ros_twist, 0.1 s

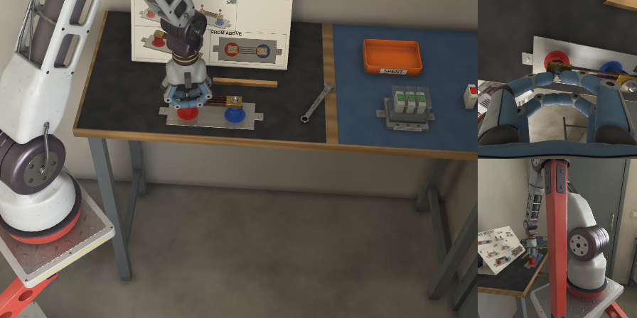R 701 79 911, 0 0 -100, 86 -52 0, 8, tips 18 -12 130, 18 12 131, -18 5 127, -18 -6 128. Base. Camera 66 -836 2095, 41 46 -78, 77 -63 3

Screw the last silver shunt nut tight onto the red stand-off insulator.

twist: {linear: {x: -0.011, y: 0.014, z: 0.002}, angular: {x: 0.01, y: -0.01, z: -1.03}}
gripper: {position: 0.000}
thumb: {thumb_x: 0.006, thumb_y: 0.008, thumb_z: -0.012}
index: {index_x: 0.000, index_y: 0.000, index_z: 0.000}
middle: {middle_x: 0.000, middle_y: -0.007, middle_z: -0.013}
ring: {ring_x: 0.000, ring_y: 0.000, ring_z: 0.000}
cmd_vel: {linear: {x: 0.000, y: 0.000}, angular: {z: 0.00}}
